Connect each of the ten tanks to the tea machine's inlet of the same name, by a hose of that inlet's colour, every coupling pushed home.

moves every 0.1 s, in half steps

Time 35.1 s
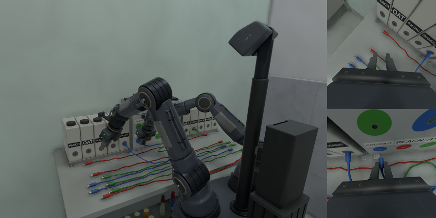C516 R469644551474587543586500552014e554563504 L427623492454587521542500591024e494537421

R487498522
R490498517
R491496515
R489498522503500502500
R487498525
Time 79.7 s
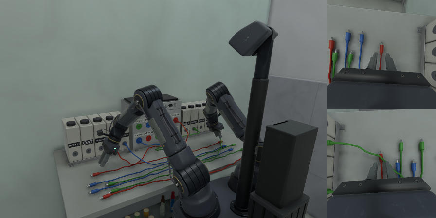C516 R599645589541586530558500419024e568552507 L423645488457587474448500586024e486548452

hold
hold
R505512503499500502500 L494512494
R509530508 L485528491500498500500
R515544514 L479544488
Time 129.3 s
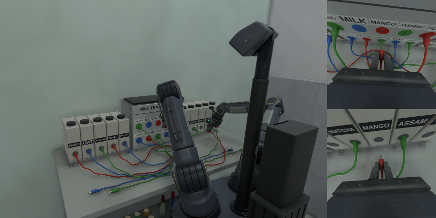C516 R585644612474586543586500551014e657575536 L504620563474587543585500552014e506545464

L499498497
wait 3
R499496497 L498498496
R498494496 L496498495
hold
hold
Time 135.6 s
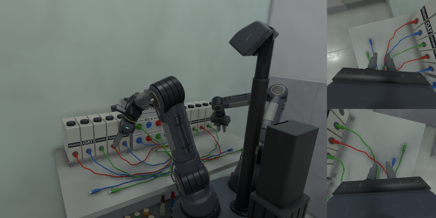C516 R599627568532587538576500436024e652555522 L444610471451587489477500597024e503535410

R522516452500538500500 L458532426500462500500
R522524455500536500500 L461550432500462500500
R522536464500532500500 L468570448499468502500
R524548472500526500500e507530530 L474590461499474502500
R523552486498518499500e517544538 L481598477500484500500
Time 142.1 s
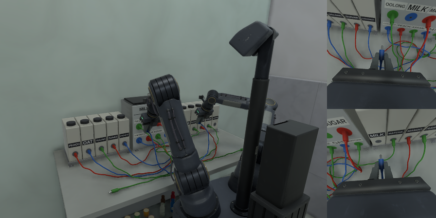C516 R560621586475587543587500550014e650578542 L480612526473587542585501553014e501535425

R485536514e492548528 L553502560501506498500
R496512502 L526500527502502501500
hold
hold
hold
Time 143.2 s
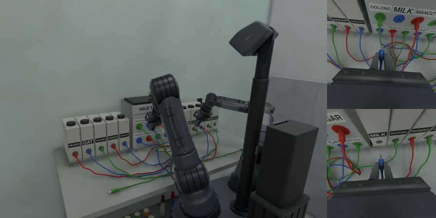C516 R558625587475587543586500551014e649584545 L485613533474586543586500552014e501535434

R499502502499500502500 L499504518
hold
hold
hold
hold
hold
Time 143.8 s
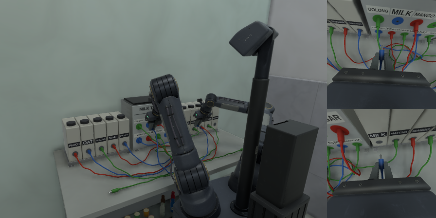C516 R558625588474587543586501551014e649585546 L485613535474586543586500552014e501536436

Re499514506
R500498496
hold
Re498506503
hold
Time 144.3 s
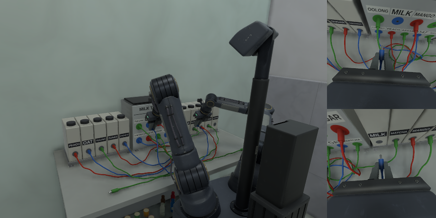C516 R558625588474587543586501551014e649587546 L485613535474586543586500552014e501536436

hold
hold
R504494498
R510488499
R518482501e513484487
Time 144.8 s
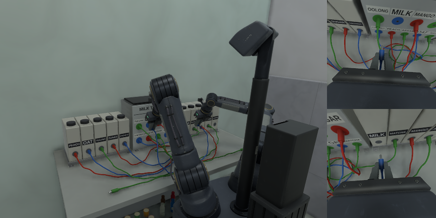C516 R560624588474587543586501551014e650587546 L485613535474586543586500552014e501536436

R527474502500502500500e520474479
R534468502e523468474
R536460498e523464470
R542454497e525458462
R544448494e526450453
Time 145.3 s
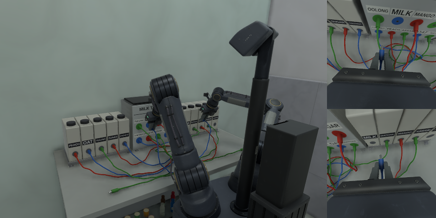C516 R569614588474587543586501550014e656578538 L485613535474586543586500552014e501536436

R545444492e523444446
R543442486e518440439
R539442482e512436433
R531440476e503432429
R523444474501498498500e493432426
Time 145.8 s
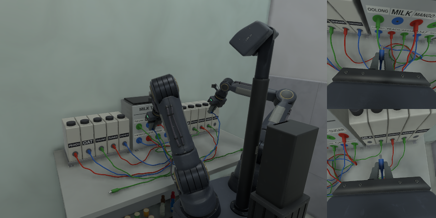C516 R580599584474587543586501550014e661561520 L485613535474586543586500552014e501536436

R512452472e481432423
R502460473500496500500e469432423
R494470475e455432424
R487480478500496500500e442436425
R485490482e431440428
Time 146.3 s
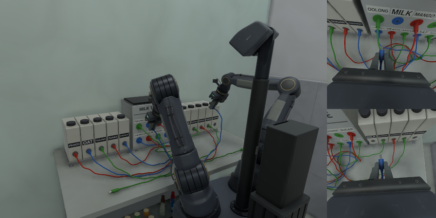C516 R579591578473587542585500553014e651543500 L485613535474586543586500552014e501536436

R487494487e428450438
R492494490e442466453
R494496494e459482471
R494502494500498500500e473490483
R490504494e481494496
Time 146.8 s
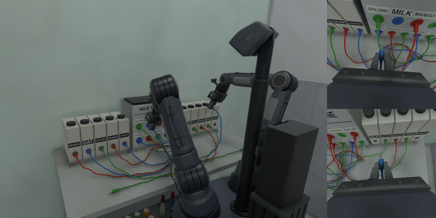C516 R576591577473587542584500554014e638534488 L485613535474586543586500552014e501536436

R485508493500498500500e486496501 L501498498
R478512494e483496501
R475518494500498500500e476494504
R476524497e474494505
R474532501e472496509
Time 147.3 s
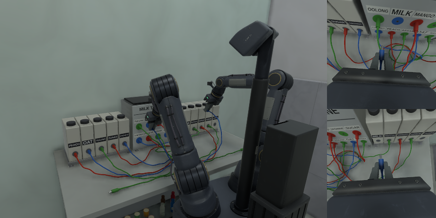C516 R570596576473587542583500555014e632533489 L485613535474586543586500552014e501536436

R475538503e469496512
R478546505e466496514
R479552508e462498517
R480558509e460500520
R482564510500502500500e458502524
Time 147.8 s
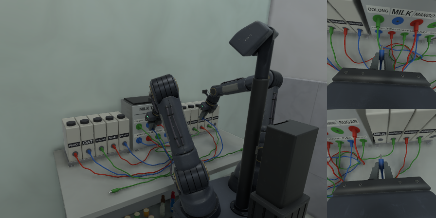C516 R564611579473587542584500555014e622532493 L485613535474586543586500552014e501536436

R488564509500504500500
R493560508500504500500
R496548507500504500500
R500536504
R501524503
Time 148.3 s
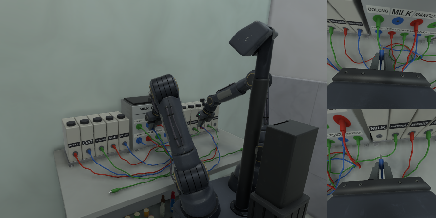C516 R562625581474587542585500552014e613533499 L485613535474586543586500552014e501536436

R503512499
R501502498
hold
R499498497500502500500
hold
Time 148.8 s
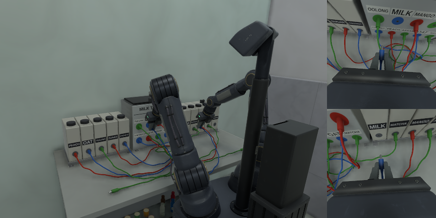C516 R562626581474587543586500552014e612534499 L485613535474586543586500552014e501536436

R501498498
R500502500 L503500502
R497512505 L510502511
R492526509 L517506522
R484546518 L528512538
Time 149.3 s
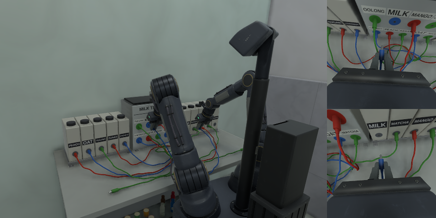C516 R560630583475587543586500552014e609535501 L487615539474586543585500552014e502536439

R477558526502500501500 L532516552
R474558536 L515520560501500498500
R474548540 L498522557
R479532532 L490516540
R486518520 L491510523
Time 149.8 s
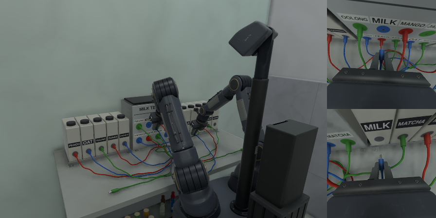C516 R554643593474587543586500552014e599541514 L489620553474587543586500552014e503540453

R493504508 L493502508
L497498501500500500500
hold
R501498498
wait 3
L502498497
hold
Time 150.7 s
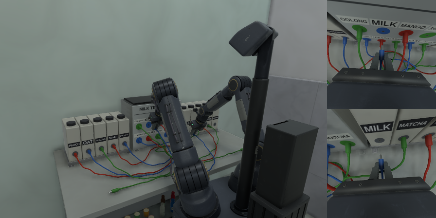C516 R554644593474587543586500552014e598542515 L488620553475587543586500552014e502541455

hold
R494498510 L494498510
R486498524 L484498523499500502500
R479500534 L478500533
R479500534 L478500536500500500500
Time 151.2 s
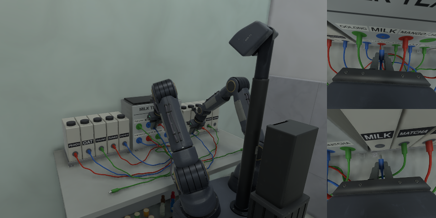C516 R551644598474587543586500552014e595545518 L485620558474587542586501552014e502543459

R483498527 L482498529
R488498521 L487498522
R488498516 L490496517
R488498516 L489498514
R488496521 L488498521
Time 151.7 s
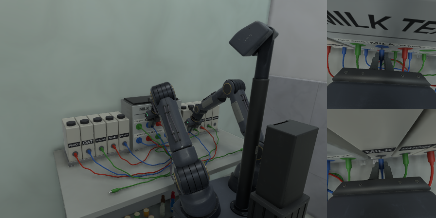C516 R547644604475587542586500552014e592548522 L482620564474587541585501552014e500547464

R483496527504500505500 L483498527505500503500
R481496531 L481496531507500504500
R477496538509500505500 L477496538510502503500
R480494533 L480494533
R481492531 L481494531510500503500
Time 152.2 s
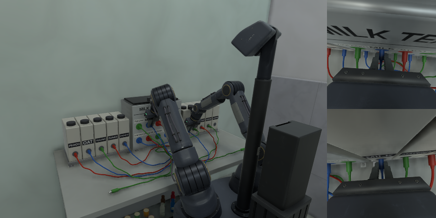C516 R546644605474587541586501552014e591551524 L481620566474588541586501552014e500550467

R489494519508502502500 L489494519508500502500
R495496509506502501500 L495496509506500501500
R500496500 L500498500
R503498495503500502500 L503498495504500500500
R503498495 L503498495
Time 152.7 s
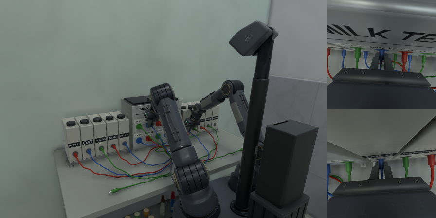C516 R546644605475587542586500552014e592549523 L481620566475587542586500552014e500548465

L503498495502500501500
hold
hold
R503498495500500500510 L503498495500500500510
hold
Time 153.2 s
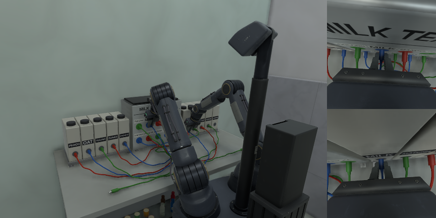C516 R546644605474587543586500552014e592549522 L481620566474587542586500552014e500547465

hold
hold
hold
hold
R501490498 L501492494
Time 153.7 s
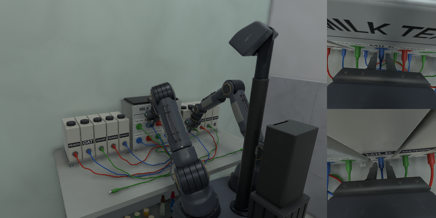C516 R547644605474587543586500552024e592549522 L481620565474587542586500552024e500547465

R504474493 L507476485
R507450488 L512458468
R511426481 L516442447
R512406477500502500500 L509446424500498500500
R515400474500506500500 L494464405500496500500
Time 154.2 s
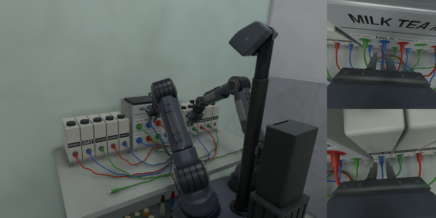C516 R549629602474587543586500551024e597542515 L484610554474587542585500552024e501541453

R525406473500514500500 L480484397498486499500
R540424468500526500500 L475498401498474499500
R553450466500534500500 L475504410500466500500
R558472465500538500500 L477506418500464500500
R563490465500538500500 L478506424500462500500
